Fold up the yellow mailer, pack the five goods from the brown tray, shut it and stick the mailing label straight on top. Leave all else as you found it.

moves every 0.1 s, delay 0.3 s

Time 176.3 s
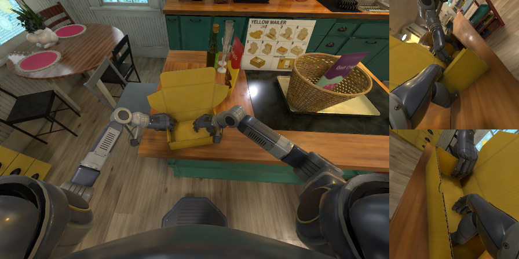C557 R510653345502600509411497546060t509505623i521579625m504581625r487583622l473585609e592609281 L465651348520594526403524491003t512463621i521444623m504445625r487443621l472441609e404618264 E500557

Rt506512500 Lt505479491i499511496m501511495r501503499l500502500
L500509498498500501500
hold
Lt506480492l501503499
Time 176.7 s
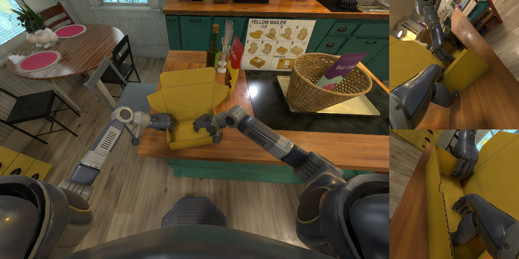C557 R510653345502600509411497546060t509506624i521580625m504581625r487583622l473585609e592609281 L465651348516595525403519489003t513463621i521444623m504445625r487443621l472442609e403618266 E500557

Rt506510501i500499500m500501500
Rt506508501i500500501
hold
Rt506507501i500501500
Rt506509501i500501500 L500509498500500500500
L500509497504500501500
Rt506510501 L500510496509500502500
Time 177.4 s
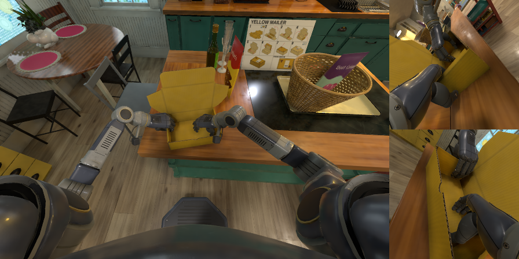C557 R510653345501600509411497546060t509505623i521579625m504581625r487583622l473585609e592609281 L465651348516596525402519489003t512463621i521444623m505445625r488443621l472442609e403617266 E500557

Rt506511501i501500500 L500510496511500502500e508511478
L500509496511500501500
Ri500499500 L500509497511501501500
Rm500499500 L501509497511501502500
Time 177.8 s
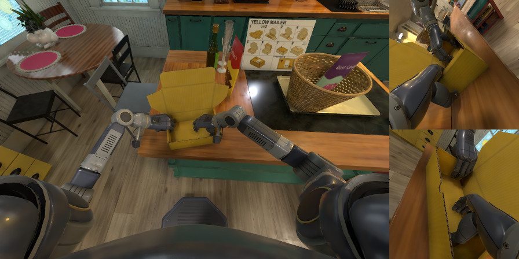C557 R510653344501600509411497546060t509505623i520579625m504581625r487583622l473585609e592609281 L465651348515593532402519490003t512462621i521444623m505444626r488443621l471441609e404619262 E500557

Rt506511501 L501510497509500502500
L500513498507500501500
L501516498506501501500
L501519498
